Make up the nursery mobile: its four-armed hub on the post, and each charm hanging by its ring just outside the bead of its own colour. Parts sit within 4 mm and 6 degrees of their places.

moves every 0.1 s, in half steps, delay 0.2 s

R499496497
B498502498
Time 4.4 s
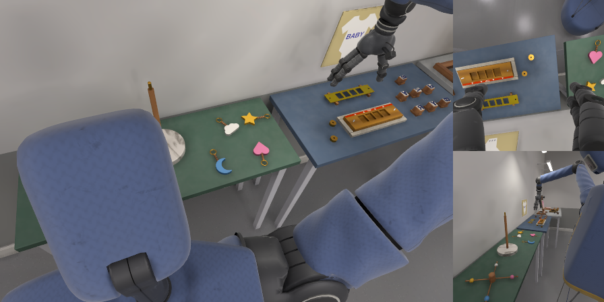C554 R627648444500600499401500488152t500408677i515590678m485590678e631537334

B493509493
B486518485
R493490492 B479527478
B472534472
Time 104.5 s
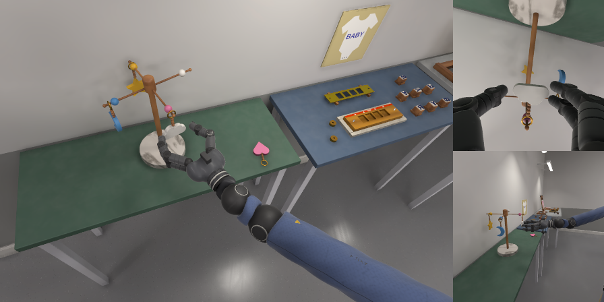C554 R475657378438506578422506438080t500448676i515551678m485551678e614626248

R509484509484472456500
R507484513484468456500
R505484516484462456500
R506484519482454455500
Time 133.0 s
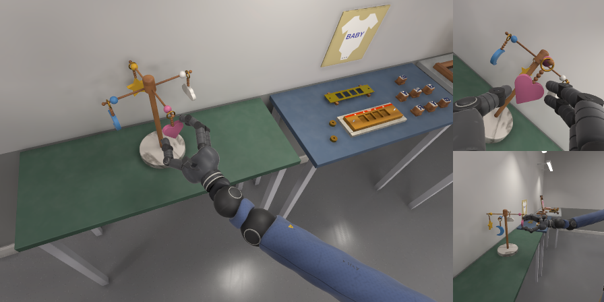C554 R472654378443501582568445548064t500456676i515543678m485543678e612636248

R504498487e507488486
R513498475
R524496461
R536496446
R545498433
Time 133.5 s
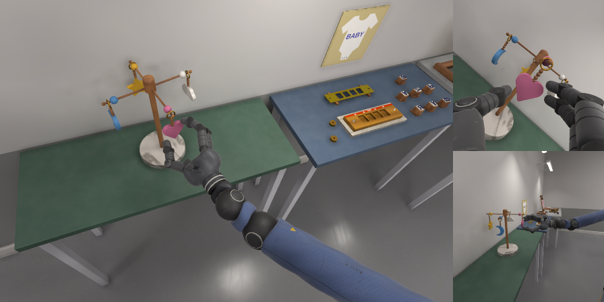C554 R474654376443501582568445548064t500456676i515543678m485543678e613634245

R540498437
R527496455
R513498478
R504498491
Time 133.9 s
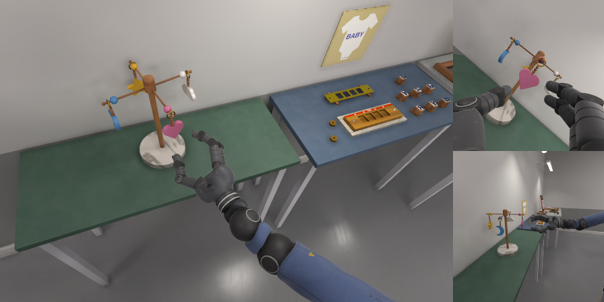C554 R483654363443501582569445548064t500456676i515543678m485543678e618629228

hold
hold
hold
hold
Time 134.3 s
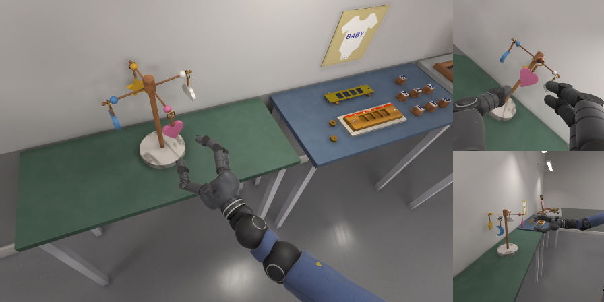C554 R485654360443501582568445548064t500456676i515543678m485543678e618627224

hold
hold
hold
hold
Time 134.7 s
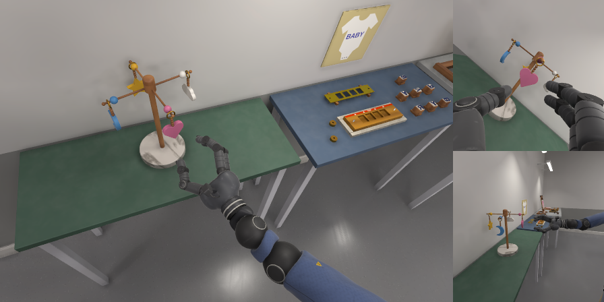C554 R485654360443501582568445548064t500456676i515543678m485543678e618627224

hold
hold
hold
hold
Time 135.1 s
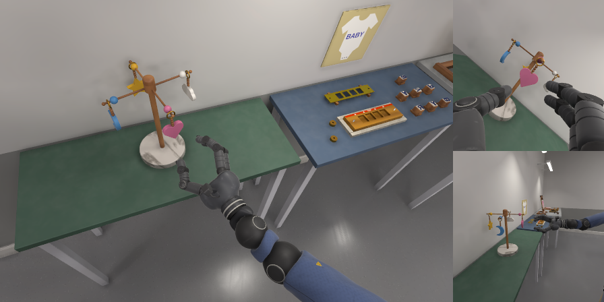C554 R485654360443501582568445548064t500456676i515543678m485543678e618627224

done
